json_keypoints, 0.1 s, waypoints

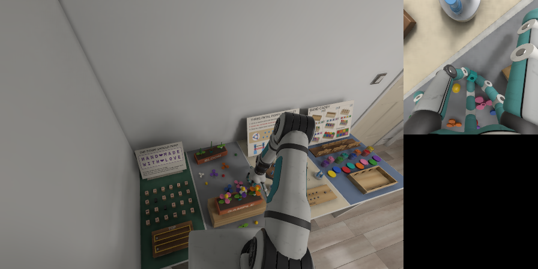R 512 -180 16, 0 0 -100, -19 98 0, 16, tips 0 -16 147, 113 -37 129, 10 13 147, -10 13 147, -109 -36 133. Base. Camera 23 181 1009, 69 -4 -72, -5 -100 0
{"arm": {"points": [512.6, -180.0, 135.6, 515.6, -198.2, 15.7, 508.6, -162.3, 15.6], "thumb": [0.0, -15.8, 147.0], "index": [113.0, -37.0, 129.0], "middle": [9.6, 13.5, 147.3], "ring": [-9.7, 13.2, 147.1], "little": [-109.0, -35.8, 132.6]}, "base": [0.0, 0.0, 0.000]}

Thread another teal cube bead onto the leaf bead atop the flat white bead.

{"arm": {"points": [512.4, -180.0, 135.4, 513.9, -190.1, 15.5, 509.9, -170.5, 15.4], "thumb": [0.0, -10.6, 144.1], "index": [107.3, -34.9, 134.7], "middle": [6.5, 9.3, 144.4], "ring": [-7.7, 10.7, 144.7], "little": [-106.9, -34.9, 134.8]}, "base": [-0.1, 0.0, 0.000]}
